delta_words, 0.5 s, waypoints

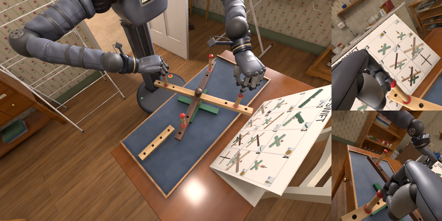R -81 467 486, 34 92 19, 91 -37 19, 0, tips 21 44 80, 17 48 124, 6 43 75, -10 40 66, -22 38 60. L 216 463 339, 0 92 -40, -26 39 88, 0, tips 21 -44 80, 17 -49 125, 6 -44 75, -10 -40 67, -22 -39 60. Base. Camera 659, -12 85 52, 99 14 0

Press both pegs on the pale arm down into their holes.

R down 10 near 2 tipaway 0t501501500i499502501m500500500r500500501l500500500 L right 2 down 14 tipaway 1t500500500i500501499m500501500r500500500l500500500 B500500500
